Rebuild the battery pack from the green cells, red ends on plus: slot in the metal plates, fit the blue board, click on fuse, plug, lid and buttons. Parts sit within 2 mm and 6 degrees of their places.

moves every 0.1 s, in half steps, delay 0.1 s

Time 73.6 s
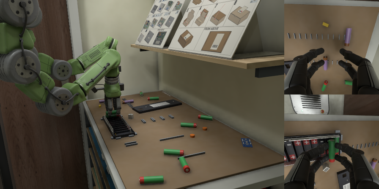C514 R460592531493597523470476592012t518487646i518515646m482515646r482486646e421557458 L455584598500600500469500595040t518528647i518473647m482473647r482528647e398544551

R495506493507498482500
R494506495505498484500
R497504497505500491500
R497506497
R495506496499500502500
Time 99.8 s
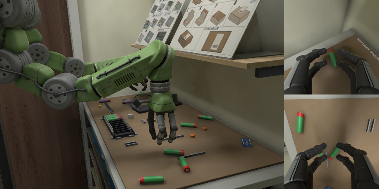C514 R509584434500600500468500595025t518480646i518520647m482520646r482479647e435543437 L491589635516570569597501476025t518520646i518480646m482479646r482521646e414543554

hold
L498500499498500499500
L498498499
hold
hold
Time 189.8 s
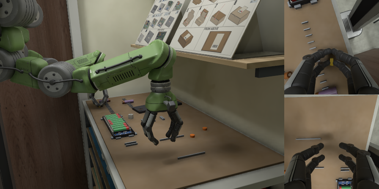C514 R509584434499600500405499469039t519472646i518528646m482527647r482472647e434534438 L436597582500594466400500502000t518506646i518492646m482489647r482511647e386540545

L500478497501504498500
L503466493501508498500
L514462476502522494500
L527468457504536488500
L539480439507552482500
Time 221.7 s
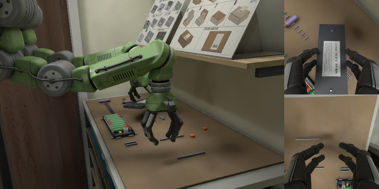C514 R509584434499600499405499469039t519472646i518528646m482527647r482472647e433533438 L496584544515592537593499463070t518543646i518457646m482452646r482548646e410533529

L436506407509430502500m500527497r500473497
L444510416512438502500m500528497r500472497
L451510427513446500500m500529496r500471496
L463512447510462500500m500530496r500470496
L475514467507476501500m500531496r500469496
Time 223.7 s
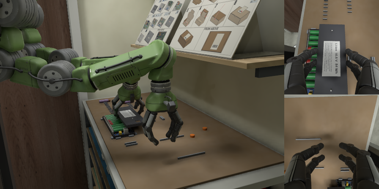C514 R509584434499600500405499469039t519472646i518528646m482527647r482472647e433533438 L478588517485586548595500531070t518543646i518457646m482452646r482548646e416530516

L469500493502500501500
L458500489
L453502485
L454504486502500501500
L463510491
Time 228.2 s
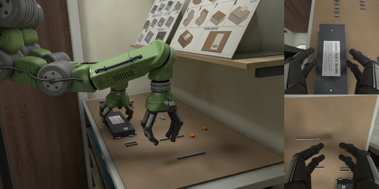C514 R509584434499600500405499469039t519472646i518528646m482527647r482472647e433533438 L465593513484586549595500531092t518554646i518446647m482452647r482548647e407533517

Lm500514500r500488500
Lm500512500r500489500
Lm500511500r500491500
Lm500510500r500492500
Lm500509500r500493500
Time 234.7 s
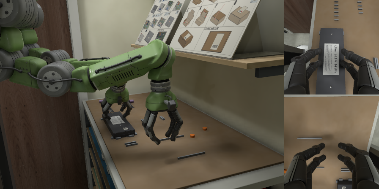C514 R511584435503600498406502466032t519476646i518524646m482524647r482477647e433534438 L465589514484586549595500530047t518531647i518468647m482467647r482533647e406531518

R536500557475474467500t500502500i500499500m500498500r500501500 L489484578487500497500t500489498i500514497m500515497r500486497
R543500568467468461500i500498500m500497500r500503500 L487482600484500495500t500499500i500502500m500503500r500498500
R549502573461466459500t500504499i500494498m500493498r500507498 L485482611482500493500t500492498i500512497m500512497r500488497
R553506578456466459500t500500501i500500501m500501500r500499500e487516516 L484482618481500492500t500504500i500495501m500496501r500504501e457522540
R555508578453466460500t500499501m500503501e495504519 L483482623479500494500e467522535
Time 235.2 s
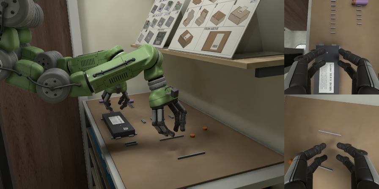C514 R521584449532592479419515443025t519479646i518520646m482519646r482481646e427541444 L463585535488592537595500530032t518524646i518477645m482477646r482524645e395532528

R554512577453468462500e496502517 L485486624481500495500t500505501e477512528
R552514573452472464500i500501500r500498501 L485488624482500493500i500497501
R545516565455476469500 L485492624481500492500
R540514555460480476500 L485494624481500492500m500499500
R527516540471486482500 L485496621482500493500
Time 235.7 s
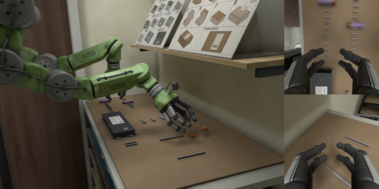C514 R536587467565563459441508419026t519479647i518521647m482521647r482478647e429543453 L460582566494598519595500530040t518528646i518472647m482473647r482528646e390535536

R517520524482492488500 L485498614482500493500
R505518509 L487496600484500495500
R502510501497498497500 L488498582488500496500
L490504557493500497500
L494510533495498496500e509494520
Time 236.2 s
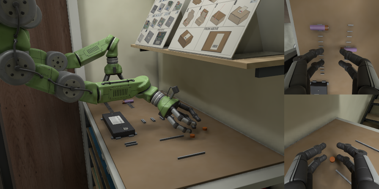C514 R541591473573550455447500415027t519479647i518521646m482521647r482478647e433545457 L457582594499600502595500530040t518528646i518472647m482472647r482528646e396533547

L497510513
R498500496 L497506503500500500500
hold
L498500499
hold
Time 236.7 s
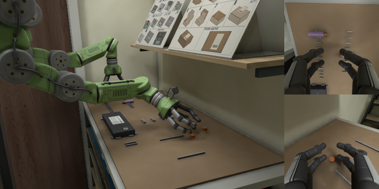C514 R541591473574550455448500415027t519479647i518521646m482521647r482478647e433544457 L456584598500600499595500530040t518528646i518472647m482472647r482528646e397533550

hold
hold
hold
L498498496
hold
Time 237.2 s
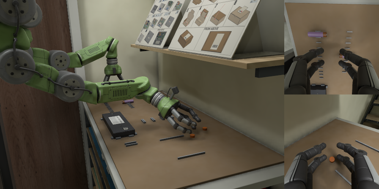C514 R541591473574550455448500415027t519479647i518521646m482521647r482478647e433544457 L456584599500600500595500530040t518528646i518472647m482472647r482528646e397533550

hold
hold
hold
R500510497500502500500
R501520496t500504500i500498500m500497500r500503500
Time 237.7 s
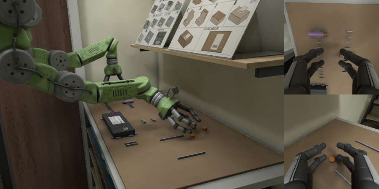C514 R541591473574550455448500415027t519479647i518521646m482521647r482478647e433544457 L456584598500600500595500530040t518528646i518472647m482472647r482528646e397533550

R501524496t500506500i500495500m500495500r500505500
R500522497t500506500m500495500r500505500
R498514499t500506500i500495500m500495500r500505500
Rt500506500i500495500m500495500r500505500
Rt500506500i500495500m500495500r500505500
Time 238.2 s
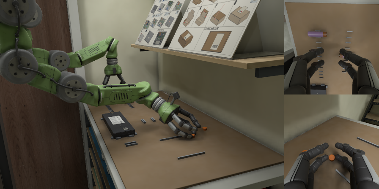C514 R541596473573550454447500415015t519486647i518516646m482516647r482483647e434545458 L456584598500600500595500530040t518528646i518472647m482472647r482528646e397533550

Rt500506500i500495500m500500499r500501500
Rt500506500i500495500m500500499
R500500497i500495500
Ri500495500
Ri500495500
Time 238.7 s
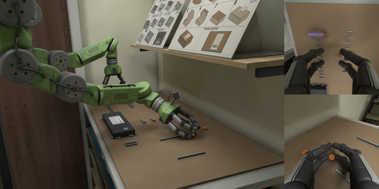C514 R541596473573550454447500415000t519495647i518509647m482516647r482484647e434545458 L456584598500600500595500530040t518528646i518472647m482472647r482528646e397533550

Rt500504498i500496498m500495499r500507498
Rt500505497i500496497m500494498r500507497
Ri500496497
hold
Rr500506498
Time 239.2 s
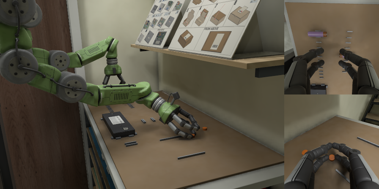C514 R541596473573550454447500415000t519496646i518508646m482515646r482485647e434545458 L456584598500600500595500530040t518528646i518472647m482472647r482528646e397533550

Rt500503499
R498496499
R498492499i500496498
R496480499
R492468501
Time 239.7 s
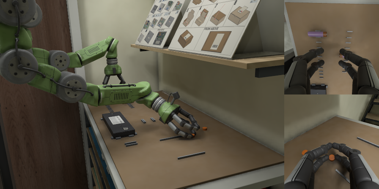C514 R541596473573550454447500415000t519496646i518508646m482515646r482485647e434545458 L456584598500600500595500530040t518528646i518472647m482472647r482528646e397533550

R471458507
R445458515
R417466523
R399476529
R386484534
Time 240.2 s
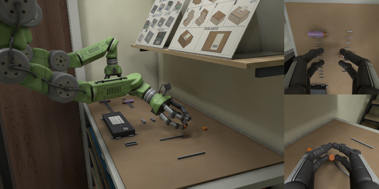C514 R531587476573550454447500415000t519496646i518509646m482515646r482485647e426544455 L456584598500600500595500530040t518528646i518472647m482472647r482528646e397533550

R380488534
R377494535
R379496536t500502498
R379500536
R382502536
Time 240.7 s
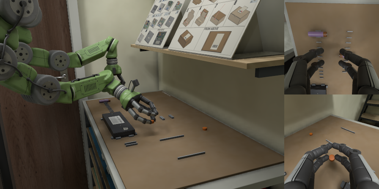C514 R501584485574550455447500415000t519496646i518509646m482515646r482485647e413544449 L456584598500600500595500530040t518528646i518472647m482472647r482528646e397533550

R392504532i500497499
R406504527t500503499
R428508519
R452514512
R475514506
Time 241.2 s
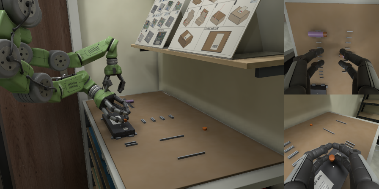C514 R476585493574550455447500415000t519496646i518508646m482515646r482485647e409542448 L456584598500600500595500530040t518528646i518472647m482472647r482528646e397533550

R489512501
L500498497
Rt500502499
hold
hold
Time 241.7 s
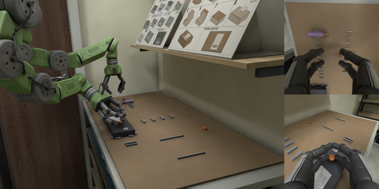C514 R472588494573550454447500415000t519496646i518509646m482515646r482485647e409543449 L456584598500600500595500530040t518528646i518472647m482472647r482528646e397533550

hold
hold
hold
hold
R498504499498500499500
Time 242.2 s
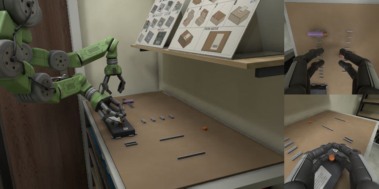C514 R472587494573550454447500415000t519495646i518509646m482515646r482485647e409543449 L456584598500600500595500530040t518528646i518472647m482472647r482528646e397533550

R497506500497500497500
R497506500
R498504499
R500504497
R500504497
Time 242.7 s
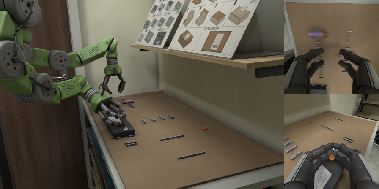C514 R472589494574549453447499415000t519495646i518509646m482515646r482485647e409543450 L456584598500600500595500530040t518528646i518472647m482472647r482528646e397533550

hold
R498502499
R498502499
R498504499t500503499
hold
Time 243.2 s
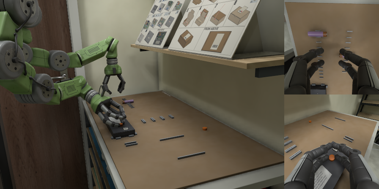C514 R472590494574549453447499415000t519495646i518509646m482515646r482485647e409544450 L456584598500600500595500530040t518528646i518472647m482472647r482528646e397533550

hold
hold
hold
hold
Rt500502499
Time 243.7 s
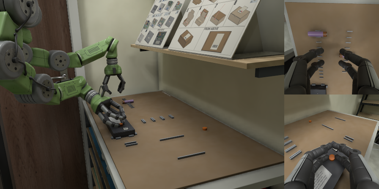C514 R472590494574549453447499415000t519496646i518509646m482515646r482485647e409544450 L456584598500600500595500530040t518528646i518472647m482472647r482528646e397533550

Rt500498500i500500499m500497499r500503499
Rt500490501i500507501m500501500r500499500
Rt500485500i500511501m500504500r500496500
Ri500510501r500495500
Rt500493500m500503500r500495500
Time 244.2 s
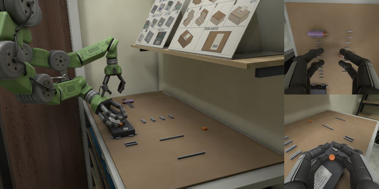C514 R472590494574549453447499415011t519486647i518514647m482517647r482485646e409544450 L456584598500600500595500530040t518528646i518472647m482472647r482528646e397533550

Rr500495501
Rt500500501m500502501r500495501
Rt500501500
R500496497
R498490499m500502500
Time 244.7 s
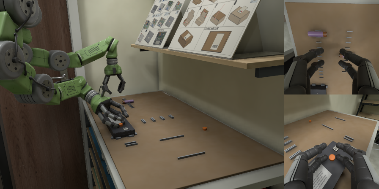C514 R472590494574549453447499415024t519480647i518520647m482519647r482481646e409544450 L456584598500600500595500530040t518528646i518472647m482472647r482528646e397533550

R496484499m500501500
R493480499m500499500r500501500
R494486498r500502500
R497492500
hold
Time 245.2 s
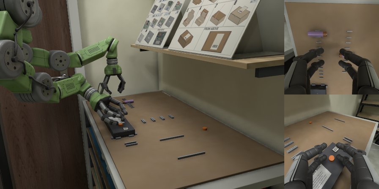C514 R472587494574549453447499415023t519481646i518520647m482520647r482479647e409543449 L456584598500600500595500530040t518528646i518472647m482472647r482528646e397533550

Rt500502500i500496500m500496500r500503500
Rt500505500i500494500m500494500r500505500
Rm500494500r500505500
Rt500505500i500494500m500494500r500505500
Rt500505500i500494500m500494500r500505500
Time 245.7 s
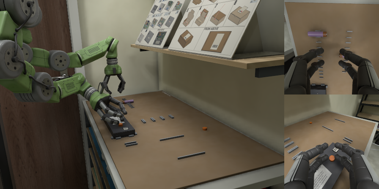C514 R472587494574549453447499415016t519484646i518516647m482516647r482483647e409542450 L456584598500600500595500530040t518528646i518472647m482472647r482528646e397533550

Rt500505500i500494500m500494500r500505500
Rt500505500i500494500m500494500r500506500
Rt500505500i500494500m500494500r500506500
R500500497t500505500m500496499r500506499
R498510496t500504498i500493497m500492497r500507497
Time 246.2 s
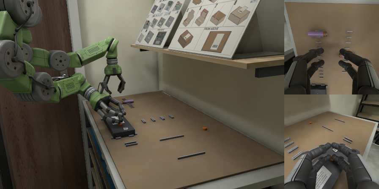C514 R472587494574549453447499415000t519492647i518507647m482506647r482491647e409542450 L456584598500600500595500530040t518528646i518472647m482472647r482528646e397533550

R498518496t500508496i500486493m500487493r500513494
R498520499t500504498i500492496m500493497r500506497
R497524497i500493497r500506498
R498530496
R498534496i500494497r500505498
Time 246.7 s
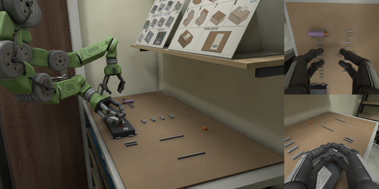C514 R472588495575548454447500415000t519494646i518505647m482506647r482494646e409543450 L456584598500600500595500530040t518528646i518472647m482472647r482528646e397533550

R497536495t500503498m500493497r500504498
hold
Rm500492498
R498534493m500492498
R498524493i500495498
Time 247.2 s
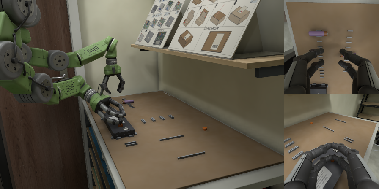C514 R472588495575547454447500415000t519493646i518505647m482508646r482495646e409544451 L456584598500600500595500530040t518528646i518472647m482472647r482528646e397533550

R498514493m500492498
R497508495t500503499
R497504495m500494498
Rt500500499i500499498m500498498r500500499
Rt500494500i500506500m500505500r500494500
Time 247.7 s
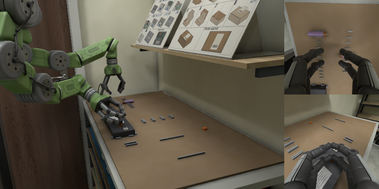C514 R472588495574548453447499415000t519493646i518505647m482506646r482494646e409543450 L456584598500600500595500530040t518528646i518472647m482472647r482528646e397533550

Rt500490500i500511500m500510500r500490500
R497504497m500511501r500490501
Rm500511502r500490502
R498502496t500499500m500509502r500495501
R498494496t500501500m500504501r500499500
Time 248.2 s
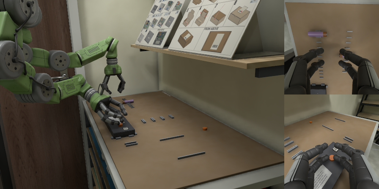C514 R472588495574549453447500415016t519483646i518515646m482512645r482485646e409543450 L456584598500600500595500530040t518528646i518472647m482472647r482528646e397533550

R497486497m500499500r500501500
R498488499
Ri500499500m500497500r500502500
hold
Rm500499500
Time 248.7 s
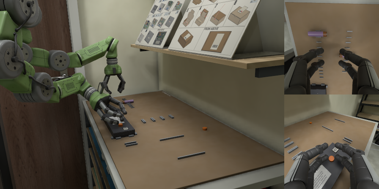C514 R472586494574549453447499415016t519484646i518516647m482517647r482483646e409543449 L456584598500600500595500530040t518528646i518472647m482472647r482528646e397533550

hold
hold
R503500497
R507498498
R521498496
